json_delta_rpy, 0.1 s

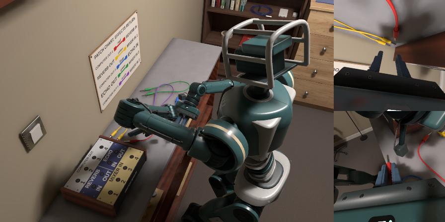R 332 39 64, -4 82 -56, 100 5 0, 13. L 488 174 74, 70 43 -57, -53 85 0, 35. Base. Camera -194 822 1078, 43 -58 -69, -81 -59 -1

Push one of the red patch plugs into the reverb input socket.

{"right": {"grip": 0.00}, "left": {"position": {"x": 0.0, "y": 0.5, "z": -5.5}, "rotation": {"roll": -0.1, "pitch": -0.1, "yaw": -0.3}}}
